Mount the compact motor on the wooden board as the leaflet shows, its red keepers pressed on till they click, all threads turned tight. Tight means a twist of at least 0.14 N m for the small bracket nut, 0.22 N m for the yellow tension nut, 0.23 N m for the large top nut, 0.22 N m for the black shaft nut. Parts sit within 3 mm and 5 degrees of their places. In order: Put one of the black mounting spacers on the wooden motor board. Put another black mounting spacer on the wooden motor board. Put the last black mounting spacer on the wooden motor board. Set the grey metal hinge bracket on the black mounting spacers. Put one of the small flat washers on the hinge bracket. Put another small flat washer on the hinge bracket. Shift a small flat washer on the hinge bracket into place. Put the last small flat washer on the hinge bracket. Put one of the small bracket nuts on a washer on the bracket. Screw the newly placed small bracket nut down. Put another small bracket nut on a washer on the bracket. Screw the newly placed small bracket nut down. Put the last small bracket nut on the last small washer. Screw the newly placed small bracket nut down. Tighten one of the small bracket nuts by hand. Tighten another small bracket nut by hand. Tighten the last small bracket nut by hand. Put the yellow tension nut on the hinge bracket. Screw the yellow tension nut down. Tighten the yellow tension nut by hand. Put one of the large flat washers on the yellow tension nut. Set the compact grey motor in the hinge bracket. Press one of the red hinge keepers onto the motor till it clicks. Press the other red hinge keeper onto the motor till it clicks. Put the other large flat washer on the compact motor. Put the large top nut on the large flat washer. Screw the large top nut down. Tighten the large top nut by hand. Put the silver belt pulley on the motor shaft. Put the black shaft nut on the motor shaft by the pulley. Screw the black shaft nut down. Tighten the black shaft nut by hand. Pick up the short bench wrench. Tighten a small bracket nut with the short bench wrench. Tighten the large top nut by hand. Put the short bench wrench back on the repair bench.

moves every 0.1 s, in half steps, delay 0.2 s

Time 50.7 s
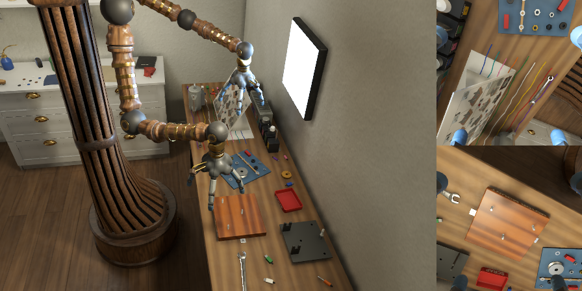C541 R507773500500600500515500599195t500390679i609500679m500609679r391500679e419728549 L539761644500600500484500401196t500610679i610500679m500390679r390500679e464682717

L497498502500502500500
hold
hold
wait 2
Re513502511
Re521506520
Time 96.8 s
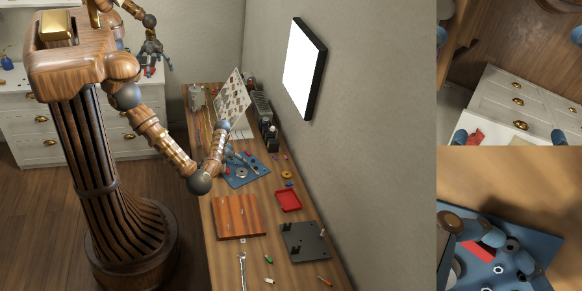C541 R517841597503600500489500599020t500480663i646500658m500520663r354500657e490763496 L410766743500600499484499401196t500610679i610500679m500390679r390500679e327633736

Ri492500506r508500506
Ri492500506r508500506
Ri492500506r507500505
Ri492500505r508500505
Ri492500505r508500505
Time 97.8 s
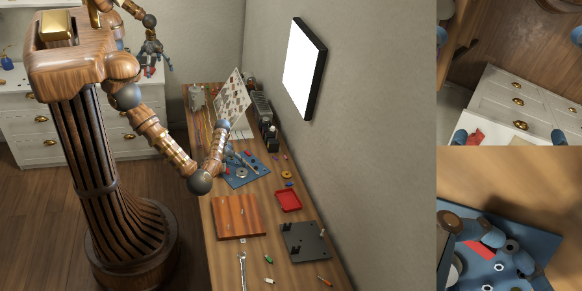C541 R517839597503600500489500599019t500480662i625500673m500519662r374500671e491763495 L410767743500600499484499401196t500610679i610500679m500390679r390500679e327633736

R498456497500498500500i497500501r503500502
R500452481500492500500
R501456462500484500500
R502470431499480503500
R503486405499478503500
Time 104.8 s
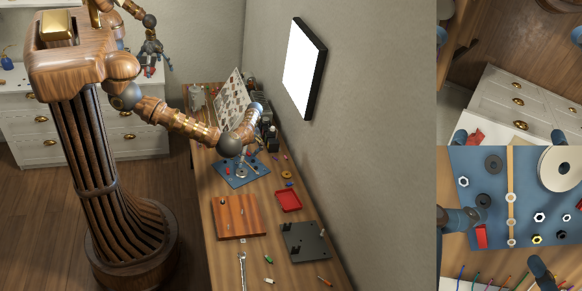C541 R548826617490599503403490523083t500448679i643500660m500552679r354500657e519733519 L410766743500600500484500401196t500610679i610500679m500390679r390500679e326633736

R499500498
R499510498
R501522497
R501526497e499508510
R501526497
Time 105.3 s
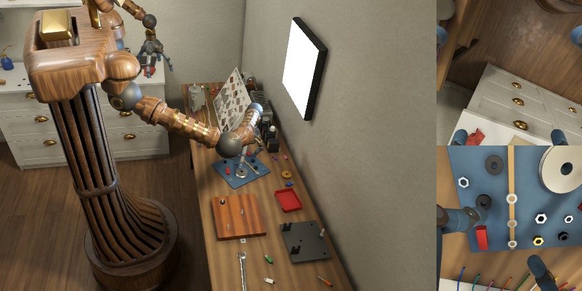C541 R548828617490599503403490523083t500448679i643500660m500552679r354500657e518735520 L410766743500600499484499401196t500610679i610500679m500390679r390500679e326633736

R499522498
R498518501
R498510508
R497504514
R496502521501500502500t500498500
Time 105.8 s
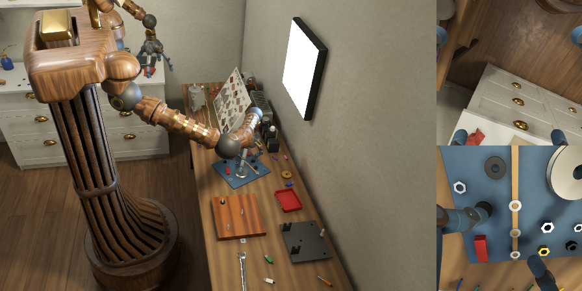C541 R549834618491600503403490523082t500450678i643500660m500552679r354500657e518737522 L410766743500600500484500401196t500610679i610500679m500390679r390500679e326633736

R497502523
R496502521t500497501
R496500516
R498490508
R498480501
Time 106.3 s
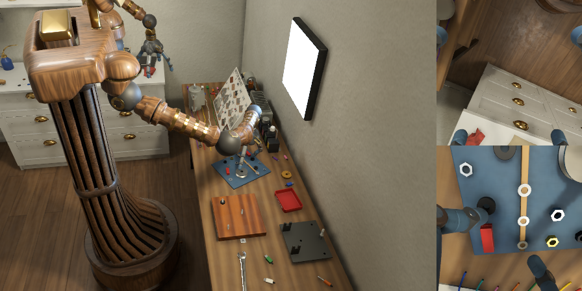C541 R548834624491600503403490523083t500449678i643500660m500552679r354500657e518737527 L410767743500600499484499401196t500610679i610500679m500390679r390500679e326633736

R499474498
R498474497t500501499e507484500
R498484497
Rt500501500
hold
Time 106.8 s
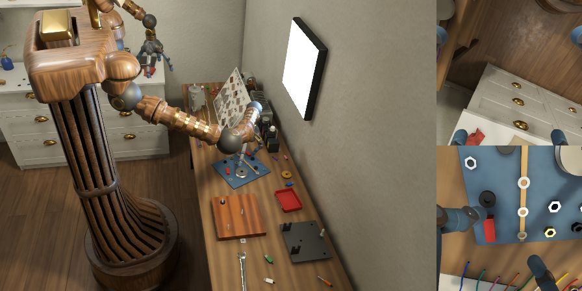C541 R548828624490599503403490523084t500448679i643500660m500552679r354500657e520734527 L410766743500600499484499401196t500610679i610500679m500390679r390500679e326633736

hold
R499486498500506500500t500503500i503500498m500498500
R499470498499512498500t500508497m500492498
R499452498497520499500t500512490m500488492
R498440497497526499500t500511490m500489491
R498428497497532499500t500509489m500489487e510468494
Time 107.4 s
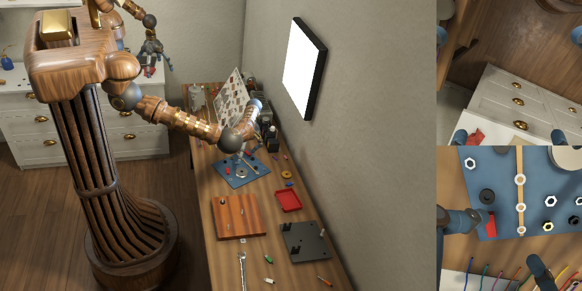C541 R548823624491600503406490532068t500457675i645500658m500544676r354500657e520732526 L410766743500600499484499401196t500610679i610500679m500390679r390500679e326633736

R499422498497534499500t500512492m500489491
R499418498497536499500t500509495m500489494
R499420498496536500500m500497498
R499420498496536500500t500502500m500496500e512462504
R501424497497534499500t500502500
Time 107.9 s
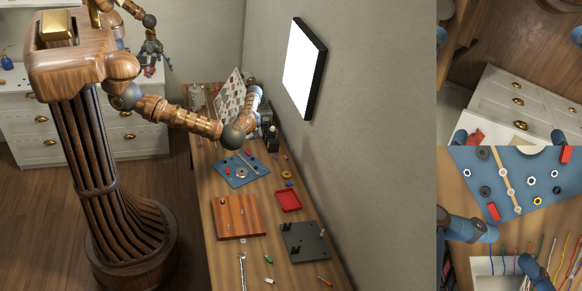C541 R548802624493600503421493561037t500472663i646500657m500528663r354500657e523724523 L410766743500600499484499401196t500610679i610500679m500390679r390500679e326633736

R509440492496534498500t500498501i497500502m500490494r503500502
R521462485497536499500t500493502i501500500m500498500r501500500
R540492478497536499500t500499500m500501501r499500499
R553522472497536499500t500507496i501500500m500497499r499500500
R544544476497534499500t500517490i494500505m500483488r503500503e497516502
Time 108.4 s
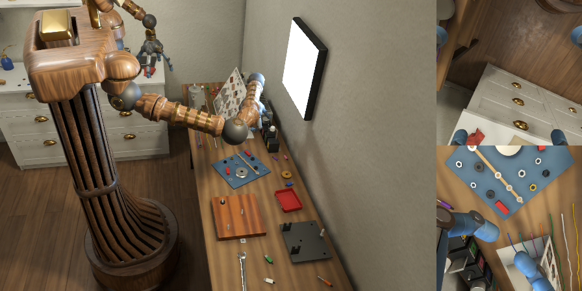C541 R552789623495600502444496583035t500469664i645500658m500523661r356500659e524718522 L410766743500600499484499401196t500610679i610500679m500390679r390500679e326633736

R526554484498534497500t500502499i499500501m500499500r500500501
R509566492498536497500t500496504i501500499m500507505r499500499
R500574496498536497500t500494505
R496578498500536496500m500506503e487544510
R498578497500536496500r497500497e487544513
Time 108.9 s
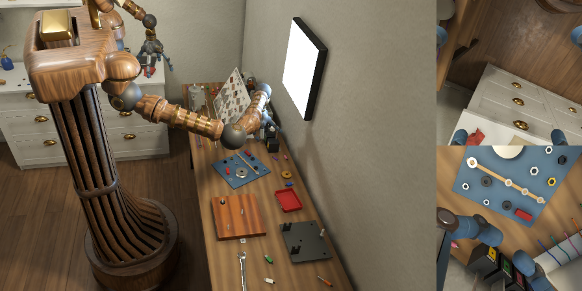C541 R560805619497600501478499598029t500475663i645500658m500523662r356500659e522727522 L410766743500600499484500401196t500610679i610500679m500390679r390500679e326633736

R500580496498536497500e485544514
R499578498499534498500e484544517
R497570499501532497500e485540514
R496560498500528496500
R496544498501520497500
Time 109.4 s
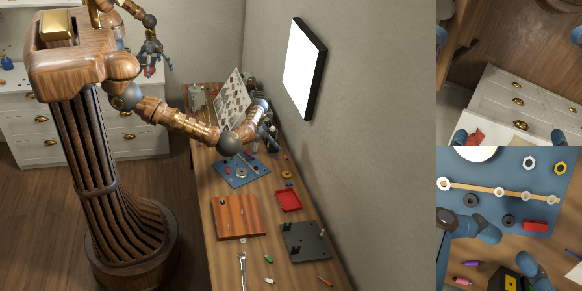C541 R560827619499600500512500599031t500474663i646500658m500526663r356500660e518738525 L410766743500600499484500401196t500610679i610500679m500390679r390500679e326633736

R499528498501512497500
R499514498499506498500
R499502498500502500500
hold
hold
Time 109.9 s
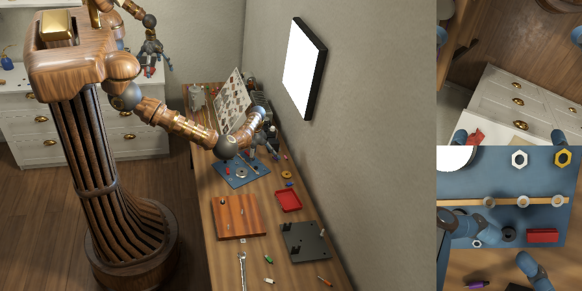C541 R560834619500600499523501597031t500474663i646500658m500526663r356500660e516743527 L410766743500600499484500401196t500610679i610500679m500390679r390500679e326633736

hold
hold
hold
R498498497
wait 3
R501510497
R500522496
R500526496
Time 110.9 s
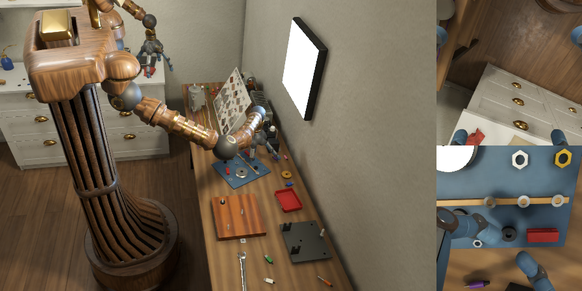C541 R560834618500600500523500597031t500474663i646500658m500526663r356500660e516743526 L410766743500600499484499401196t500610679i610500679m500390679r390500679e326633736

R500522496
R498520497
R498516497
R499508498
hold
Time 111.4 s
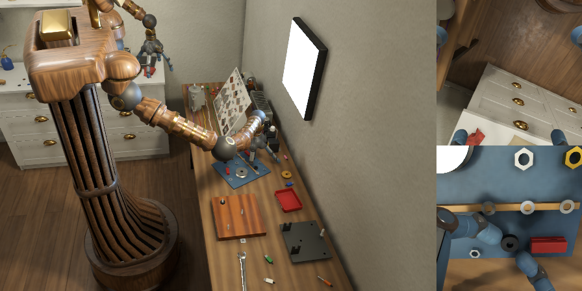C541 R560841618500600500523500597031t500474663i646500658m500526663r356500660e514746528 L410766743500600499484499401196t500610679i610500679m500390679r390500679e326633736

hold
Rt500502501m500498501r498500498
Rt500504501m500496501
Rt500504501
R498504497t500505500m500495500
Rt500505500m500495500
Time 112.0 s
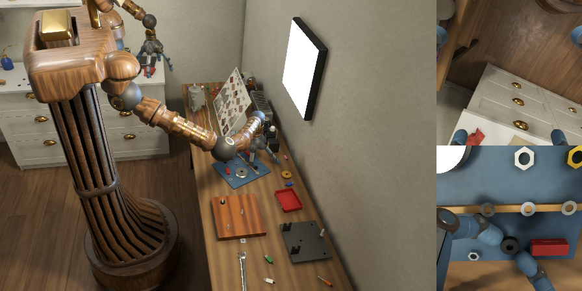C541 R560841618500600500523500597025t500478663i646500658m500523663r357500661e514746528 L410766743500600499484499401196t500610679i610500679m500390679r390500679e326633736

Rt500499500m499500500
Rt500501499i498500502m500497498r498500498
Rt500502498i492500506m500496497r502500502
R498502497t500502499r505500504
Ri492500506r506500505
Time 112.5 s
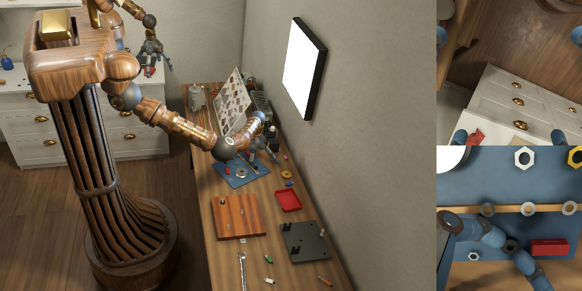C541 R560841618500600500523500597020t500480662i645500659m500520662r358500661e514746528 L410767743500600499484499401196t500610679i610500679m500390679r390500679e326633736

Ri492500506r506500504
Ri492500505r505500504
Ri492500505r504500503
R498500497i492500505r505500503
R498494497r501500501
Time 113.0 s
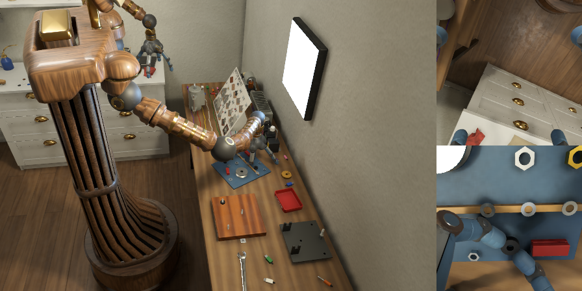C541 R560841618500600500523500597019t500481662i633500667m500520662r366500668e514746528 L410766743500600499484499401196t500610679i610500679m500390679r390500679e326633736

R501484497i492499505r501500500e506488499
R501476497i492499505r502500501e508484498
R500472496i493499504e505486497
R498460497r504500503e506484494
R496450493i499500500m500498499r503500502e509480488
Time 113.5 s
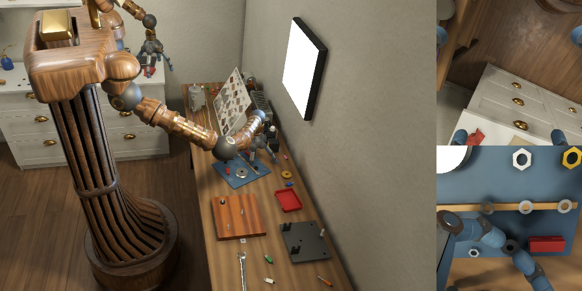C541 R560839618500600500523500597020t500480662i626500672m500520662r370500670e515744527 L410766743500600499484499401196t500610679i610500679m500390679r390500679e326633736

R488460461t500501499i504500498m500499500r499500499e500486458
R478474425i507500496r495500497e486496427
R471486403i507500496r496500497e475502408
R470492397t500502499m500497498r498500498e468502405
R471496394i501500500r498500498e463502408
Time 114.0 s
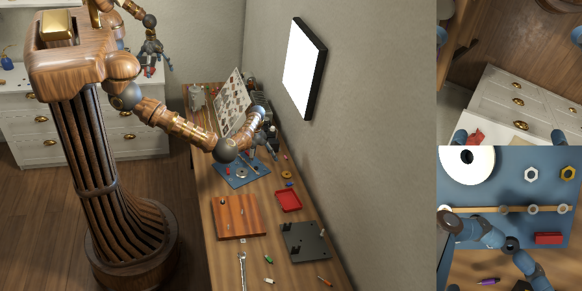C541 R557828607501600500523500597020t500480662i627500671m500520662r369500670e513741510 L410767743500600499484499401196t500610679i610500679m500390679r390500679e326633736

R469496395i498500501m500496498r502500501e459498410
R467496396t500502499i495500503r506500503e456494412
R470494397i495500503r507500504e453492414
R472494396t500503499i495500503r507500504e449490416
R471494394e446488418
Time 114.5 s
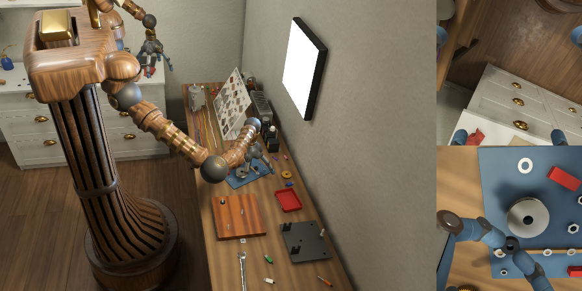C541 R549827579501600500523500597020t500480662i626500672m500520662r373500671e501740484 L410766743500600499484499401196t500610679i610500679m500390679r390500679e326633736

R471494394e443484422
R469494395t500503498i498500501m501495497r502500501e439482427
R470494397i499500500m501496498r501500500e436480429
R470494397t500502499i503500498m501497499r497500498e433480433
R468494398i506500496m500497499r494500497e431478437
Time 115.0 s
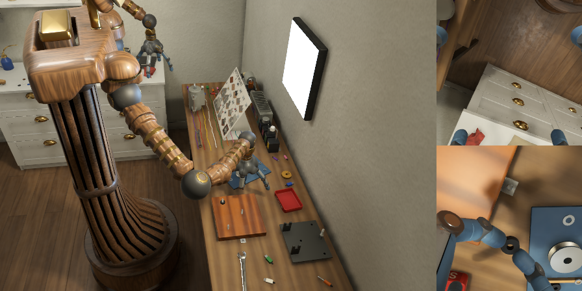C541 R542826553501600500523500597019t500481663i622500674m500520662r378500674e487737466 L410766743500600499484499401196t500610679i610500679m500390679r390500679e326633736

R470494397i507500496r493500496e431474441
R470494397i506500497r494500497e429472445
R470494397e427474449
R470492397e425474454
R469494399m500496497e426472459
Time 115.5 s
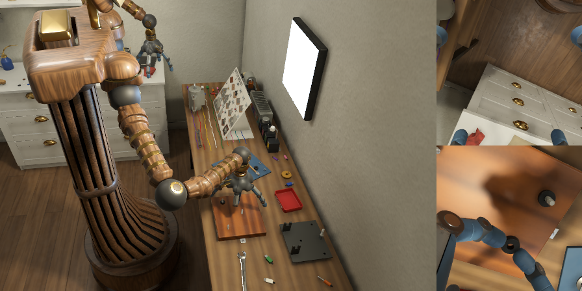C541 R533824522500600500523500597019t500481663i630500670m501520663r370500670e462729445 L410766743500600500484500401196t500610679i610500679m500390679r390500679e327633736

R472494407t500503498i498500501m499495497r502500501e434470465
R475496420i496500502r503500502e444476473
R482496439i495500503r504500502e458482481
R488496461i496500502m500495497r504500502e475488489
R493498481t500502499i499500501m501497498e488496496
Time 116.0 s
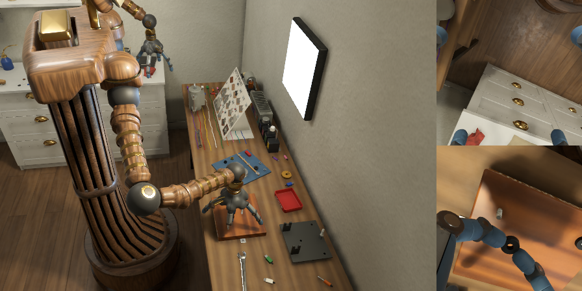C541 R526823499500600500523500597019t500481663i628500671m500519663r371500670e447723437 L410766743500600500484500401196t500610679i610500679m500390679r390500679e327634737

Ri502500499r498500499e497500499
Ri504500498r496500498
Ri504500497r495500497
hold
hold
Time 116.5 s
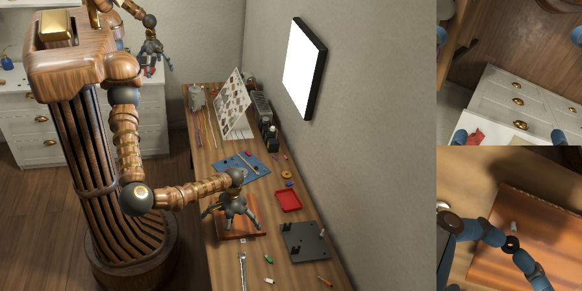C541 R525823493500600500523500597019t500481663i628500671m500520663r372500671e443722436 L410766743500600500484500401196t500610679i610500679m500390679r390500679e327634737

hold
hold
R498500501
Ri501500499r499500499
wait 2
R492510502
R488522503
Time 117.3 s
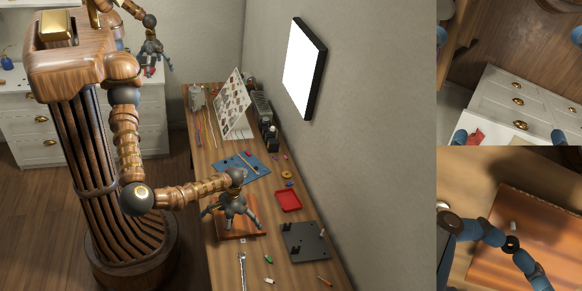C541 R525823493500600500523500597019t500481663i631500668m500520663r369500668e444722436 L410766743500600500484500401196t500610679i610500679m500390679r390500679e327633737

R491522501
R496516500
R497514502
R498514501
R499518498
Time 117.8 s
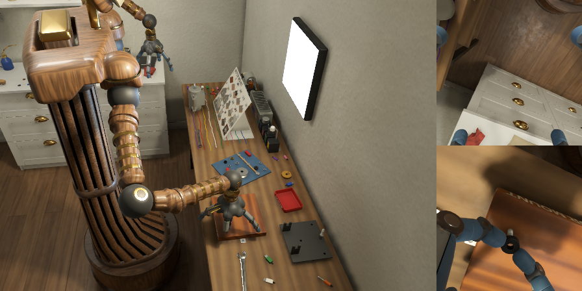C541 R523828494500600500523500597019t500481663i631500668m501520663r369500668e443725437 L410766743500600500484500401196t500610679i610500679m500390679r390500679e327633737

R497522499
R497524499
R498522501m499498499
R498514501t500501500m500499500
Rt500499500m500501500
